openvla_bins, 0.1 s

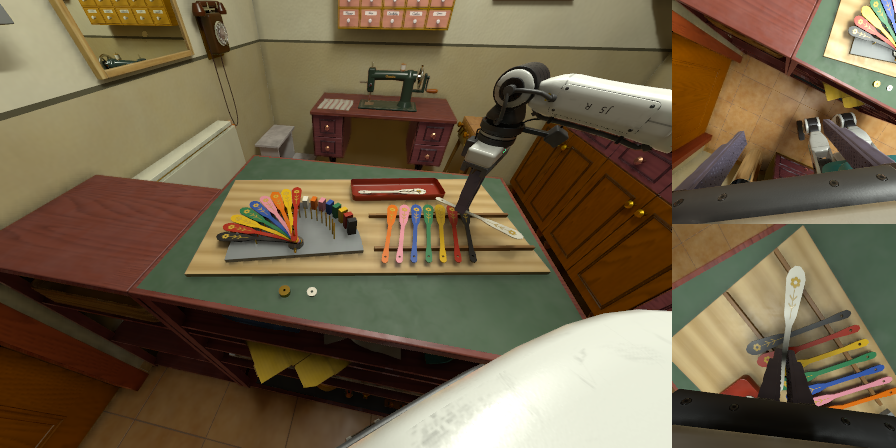R 310 -44 565, 1 72 70, -70 50 -50, 8. L -408 47 153, 0 72 69, 91 -28 29, 128. Base. Head -24 44. Camera 431, 0 -72 -69

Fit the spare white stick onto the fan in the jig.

109 126 124 128 108 108 1 128 128 128 128 128 128 255 128 128 128 128 128
